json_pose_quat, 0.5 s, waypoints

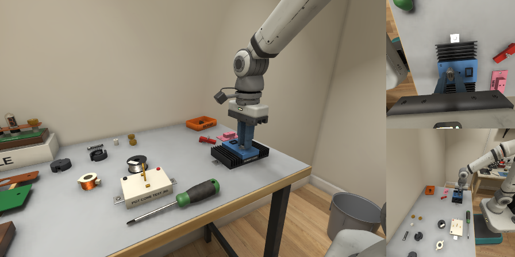R 426 -76 874, 0 0 -100, 98 -19 0, 18. Base. Camera 128 344 1107, 74 -57 -35, -62 -78 -3
{"arm": {"position": [0.426, -0.076, 0.874], "rotation": [0.001, 0.772, 0.636, 0.001], "gripper": 0.018}, "base": [0.000, 0.000, 0.000]}

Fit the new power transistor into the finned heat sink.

{"arm": {"position": [0.426, -0.076, 0.868], "rotation": [0.006, 0.772, 0.636, 0.003], "gripper": 0.032}}
